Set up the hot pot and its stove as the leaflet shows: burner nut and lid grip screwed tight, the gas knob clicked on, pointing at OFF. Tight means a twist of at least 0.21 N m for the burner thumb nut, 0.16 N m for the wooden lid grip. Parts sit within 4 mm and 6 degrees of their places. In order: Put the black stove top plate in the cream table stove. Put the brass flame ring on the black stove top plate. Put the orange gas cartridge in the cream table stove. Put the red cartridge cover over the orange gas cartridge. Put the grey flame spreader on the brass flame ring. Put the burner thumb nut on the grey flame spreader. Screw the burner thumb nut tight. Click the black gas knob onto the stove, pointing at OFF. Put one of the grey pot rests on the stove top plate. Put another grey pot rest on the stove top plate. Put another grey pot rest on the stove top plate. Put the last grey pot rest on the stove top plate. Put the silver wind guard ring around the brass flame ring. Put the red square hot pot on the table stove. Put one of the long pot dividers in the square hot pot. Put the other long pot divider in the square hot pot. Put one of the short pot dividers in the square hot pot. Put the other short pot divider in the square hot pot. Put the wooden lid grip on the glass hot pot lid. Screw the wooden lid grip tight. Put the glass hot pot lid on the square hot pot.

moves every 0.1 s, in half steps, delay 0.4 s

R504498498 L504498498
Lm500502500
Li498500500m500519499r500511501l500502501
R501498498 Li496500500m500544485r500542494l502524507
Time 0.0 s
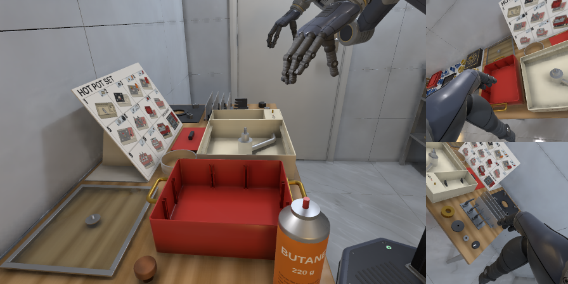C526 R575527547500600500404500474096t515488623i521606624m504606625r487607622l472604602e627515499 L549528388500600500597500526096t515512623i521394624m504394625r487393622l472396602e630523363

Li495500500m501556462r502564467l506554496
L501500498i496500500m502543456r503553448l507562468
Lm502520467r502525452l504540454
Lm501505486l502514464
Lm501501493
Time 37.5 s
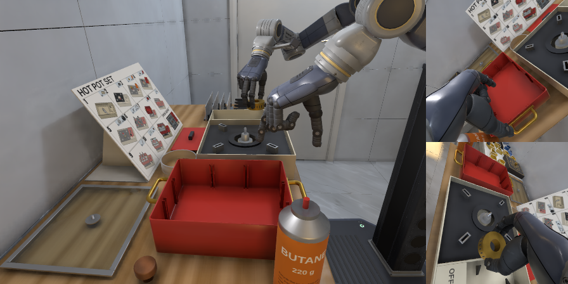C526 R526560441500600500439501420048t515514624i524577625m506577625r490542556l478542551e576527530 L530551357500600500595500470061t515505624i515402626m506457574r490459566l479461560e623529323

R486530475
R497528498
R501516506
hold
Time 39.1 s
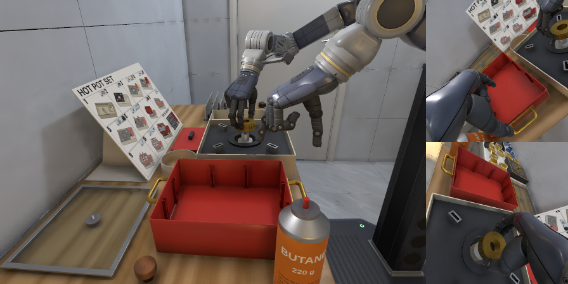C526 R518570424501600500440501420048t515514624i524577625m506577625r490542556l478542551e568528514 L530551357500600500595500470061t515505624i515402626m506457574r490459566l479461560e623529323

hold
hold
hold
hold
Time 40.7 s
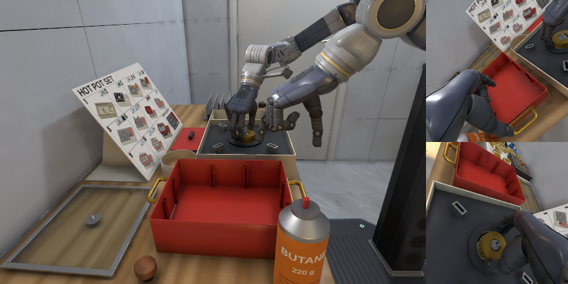C526 R518578424501600500440500420048t515514624i524577625m506578625r490542556l478542551e570531514 L530551357500600500595500470061t515505624i515402626m506457574r490459566l479461560e623529323

Rt500497500i500503500m500503500
Rt500497500i500504500m500504500
R503500502t500493500i500508500m500508500r500499502l500499501
Ri500508500m500508500r500497503l501498505
Rr500499506l500499504
Rm500504500r500499504l501498504
Rr500500503l500499504
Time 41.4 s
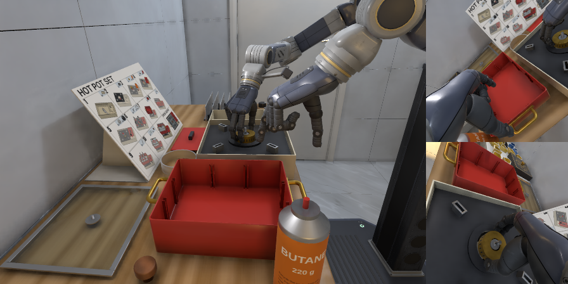C526 R518578425501600500440501420058t515510624i524583626m506583625r490542556l478542551e570531514 L530551357500600500595500470061t515505624i515402626m506457574r490459566l479461560e623529323

R502488501m500502500r500500502l500499504 L502486501
R502468501m500501500r500500502 L503464500501498498500
R504444508499502502500m500499500r500500502 L504456488508494499500
R508428523500504500500r500500502l501500501 L506468469518486496500
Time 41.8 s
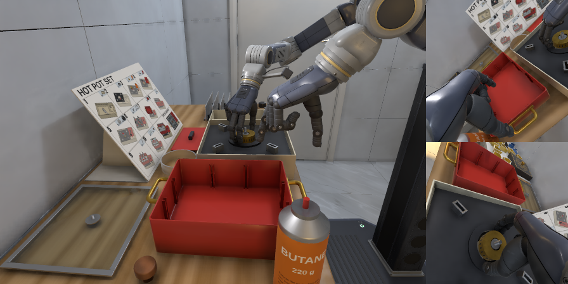C526 R518578424501600500440501420069t515505624i524588626m506589625r490540562l479539556e570531514 L530551357500600500595500470061t515505624i515402626m506457574r490459566l479461560e623529323

R512436547500508500500r500500502e503478540 L506484455525480494500
R518462576500514500500m500499500e524494561 L507494450529478494500
R522482597500516500500e543510570 L509498452531478496500
R523488602500516500500e553514570 L509500452530478497500
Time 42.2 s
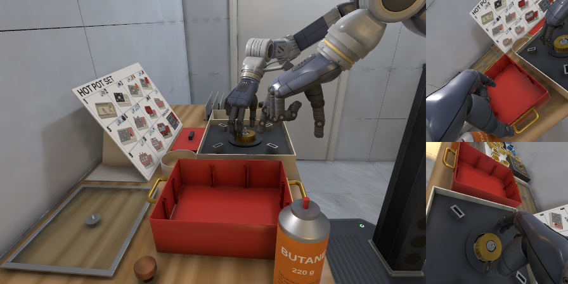C526 R518569426500600500439500421069t515505624i524588626m506590625r490540564l478539559e569528517 L531544355501600505596501474060t515505624i515402626m506457574r490459566l479461560e622527322

R523488602501518498500e556512565 L509500452528478499500
R524490601501518498500e560512560 L509500452528478499500
R523490600501518498500e564510555 L507502450528478499500
R523490600501518498500e567508551 L509502452529480502500
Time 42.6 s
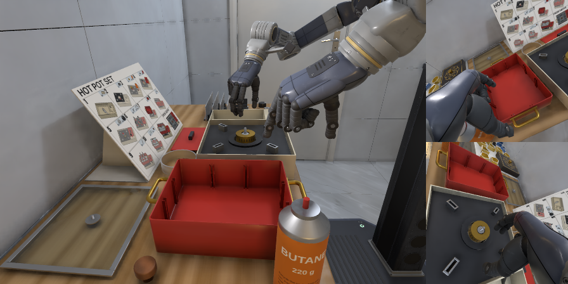C526 R523561446500600499430499429069t515505624i524588626m506589625r490540565l479539559e578529532 L532543343502595531600501493060t515505624i515402626m506457574r490459566l479461560e627530323

R523490600500518500500e570506547 L510502453529480504500
R521488601500516500500 L510500453529478504500
R523488602501516498500 L510500453529478504500e513512510
R523488600501518498500 L512502451528478506500e513510510
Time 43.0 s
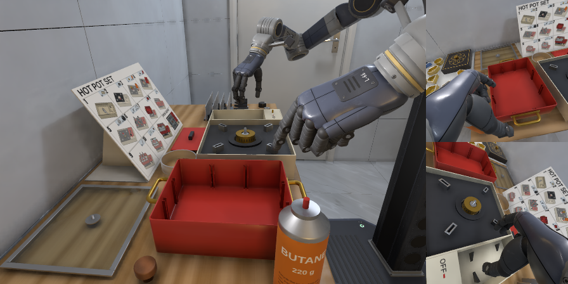C526 R527559465500600500422500438069t515505624i524588626m506588625r490540565l479539559e592531544 L533543334496587549600500507060t515505624i515402626m506457574r490459566l479461560e630533326

R523488600501518498500 L510502453527478508500
R523488600500518500500 L510502453527478510500
R523490600500518500500e566496515 L510504453527478510500
R523490600501516498500e562492514 L511504456526478512500
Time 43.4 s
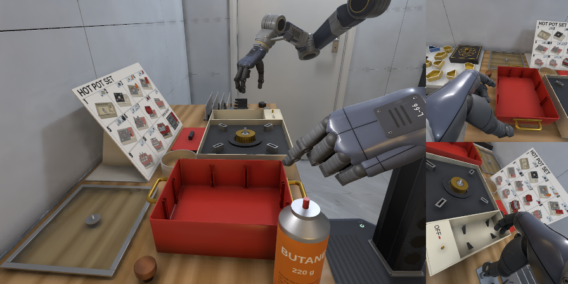C526 R532556490500600500413500451069t515505624i524588626m506588625r490540565l479539559e609532553 L535543323482572567597500526060t515505624i515402626m506457574r490459566l479461560e633536328

R523488600501516498500e556492509 L511506456525478514500
R523488600500518500500e552494507 L512512454525478514500
R520490590500516500500e544494505 L511524456526478515500
R517490578503514500500e532492504 L509538454525478516500
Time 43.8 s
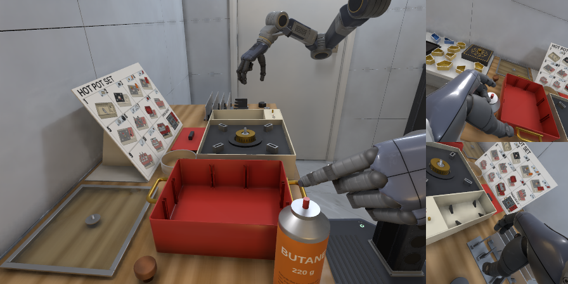C526 R536554510500600500408500461069t515505624i524588626m506588625r490540565l479539559e625532556 L536544313467556576592500540060t515505624i515402626m506457574r490459566l479461560e635541332

R512492557503510500500 L508562463520482513500
R508496536500506500500 L505588476514488508500
R506498519500504500500 L504596488506494505500
L502586497e484506505
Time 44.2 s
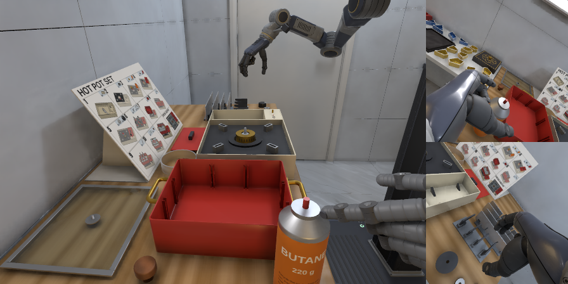C526 R541552531500600500404500473069t515505624i524588626m506588625r490540565l479539559e635531557 L537547303448536578583501555060t515505624i515402626m506457574r490459566l479461560e634546337

L502566501e489500502
L503540500
L502520501
hold
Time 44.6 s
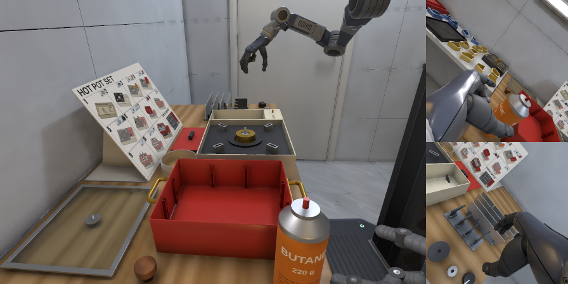C526 R542551538500600500402500478069t515505624i524588626m506588625r490540565l479539559e637531557 L538568298441525576579500561060t515505624i515402626m506457574r490459566l479461560e630549340

hold
hold
hold
hold
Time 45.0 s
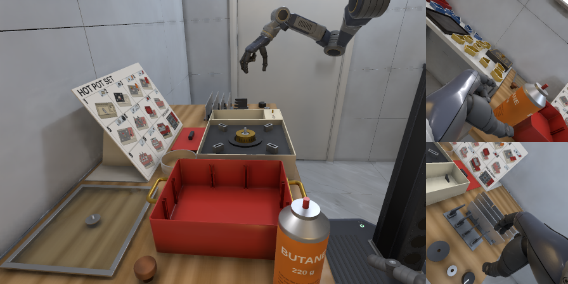C526 R542551538500600500402500478069t515505624i524588626m506588625r490540565l479539559e637531557 L538574298441526576579500561060t515505624i515402626m506457574r490459566l479461560e628549340

R503500500
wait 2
L492502514
L480508527
L474510535
L471510538
L472510537
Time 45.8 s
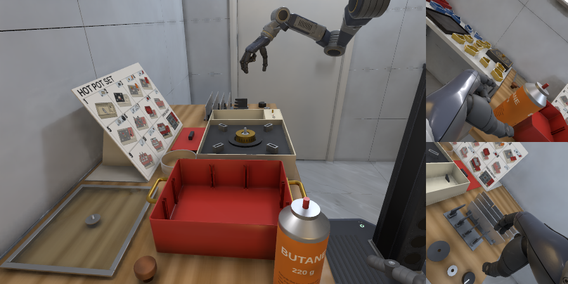C526 R542551537500600500402500478069t515505624i524588626m506588625r490540565l479539559e637531557 L537574299440526576579500562060t515505624i515402626m506457574r490459566l479461560e629550340

L475510534
L480510527
L486506522
L493502512
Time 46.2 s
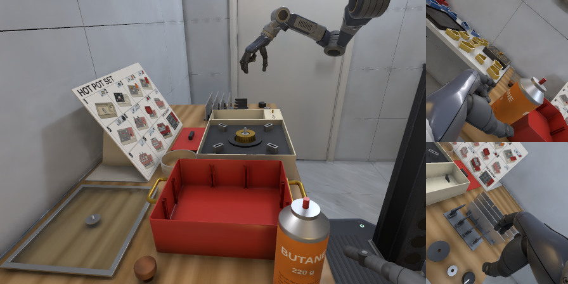C526 R542551537500600500402500478069t515505624i524588626m506588625r490540565l479539559e637531557 L531576307441526576579500561060t515505624i515402626m506457574r490459566l479461560e627553345

hold
hold
Lt500496500i500503500
Lt500495500i500504500
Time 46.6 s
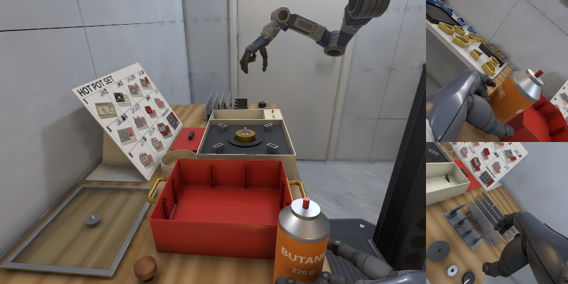C526 R542551537500600500402500478069t515505624i524588626m506588625r490540565l479539559e637531557 L527578312441526576579500562060t515505624i515402626m506457574r490459566l479461560e626555348

Lt500495500
Lt500495500i500503500
Lt500495500i500503500
Lt500495500i500503500
Lt500496500i500503500
Lt500496500i500503500
Lt500496500i500503500
Lt500496500i500503500
Lt500496500i500503500
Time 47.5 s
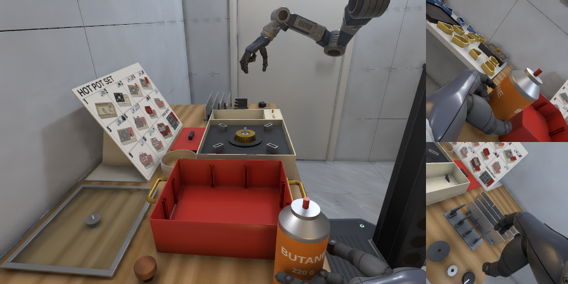C526 R542551537500600500402500478069t515505624i524588626m506588625r490540565l479539559e637531557 L527578312441526576579500562043t515492624i515411626m506457574r490459566l479461560e626555348

Lt500501500i500503500
Li500503500
Li500503500
Lt500493500i500505500l500500499
Lt501481499i501517499m500500497r500500498l500500498
Lt502469495i503528496r500500497l501500497
Lt502468494i503530495m500500497
Lt502467494i503532494m500500497r500500497l501499497
Lm500500497r500500497
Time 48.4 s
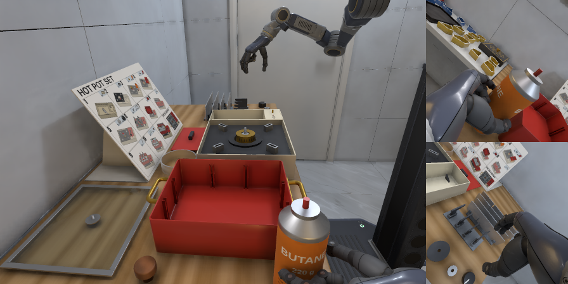C526 R542551537500600500402500478069t515505624i524588626m506588625r490540565l479539559e637531557 L527578312441526576579500562040t515491625i515415626m506457574r490459565l479461559e626555348

Li503533493m500500497l500500498
Lt502468493m500500497r500500497l500500498
hold
L503496500m500500497r500499497l500499498
